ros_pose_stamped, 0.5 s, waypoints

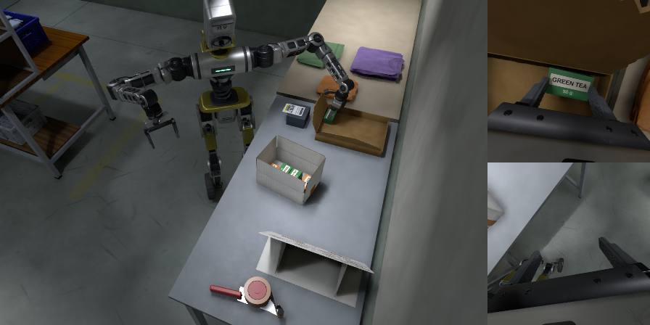R 407 -320 307, 32 11 -94, 34 -94 0, 110. L 155 597 61, -14 -19 -97, -81 59 0, 75. Base. Camera 1503 -120 1411, -63 9 -77, 19 98 -4
right_pose: {position: {x: 0.4070, y: -0.3204, z: 0.3072}, orientation: {x: -0.970, y: -0.169, z: -0.170, w: 0.029}}
right_gripper: {position: 0.1098}
left_pose: {position: {x: 0.1545, y: 0.5970, z: 0.0611}, orientation: {x: 0.451, y: -0.885, z: 0.054, w: 0.108}}
left_gripper: {position: 0.0747}
base: {forward: 0.0000, left: 0.0000, turn_left: 0.000}

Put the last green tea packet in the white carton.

right_pose: {position: {x: 0.4068, y: -0.3206, z: 0.3074}, orientation: {x: -0.970, y: -0.169, z: -0.170, w: 0.029}}
left_pose: {position: {x: 0.1535, y: 0.5967, z: 0.0760}, orientation: {x: 0.451, y: -0.884, z: 0.055, w: 0.108}}
left_gripper: {position: 0.1065}
base: {forward: -0.0002, left: 0.0000, turn_left: 0.000}
